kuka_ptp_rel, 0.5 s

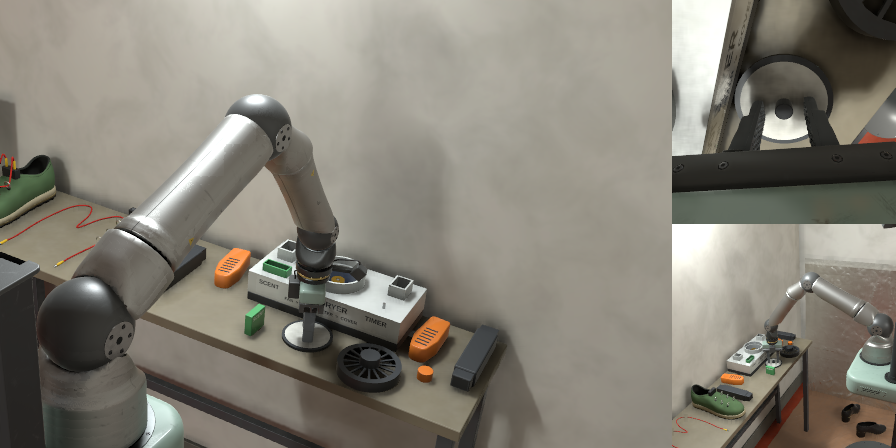R joints 5 60 3 85 -4 35 62, 625 -38 21, 0 0 -100, -89 -45 0, 39. Torso joints 566. Base. Camera -631 -595 975, 82 34 -46, 43 -90 10

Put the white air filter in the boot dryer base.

GRIP(0.3)
